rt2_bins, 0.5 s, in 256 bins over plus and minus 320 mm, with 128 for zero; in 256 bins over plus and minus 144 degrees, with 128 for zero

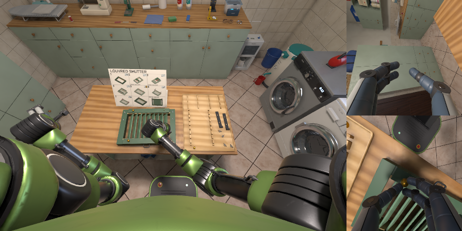R 404 67 94, -4 1 -100, -61 79 3, 2, tips 0 -11 145, 12 14 148, -12 2 144. L 391 591 421, 64 72 -26, -20 -17 -96, 20, tips 0 19 146, 12 -18 147, -12 -18 147. Base. Camera 99 4 931, 49 1 -87, 2 -100 0

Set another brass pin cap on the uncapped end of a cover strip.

0 128 130 126 128 128 129 255 128 128 128 128 128 128 128 128 128 128 128 128 128 128 128 215 128 128 128 128 128 128 128 128 128 128 128 128
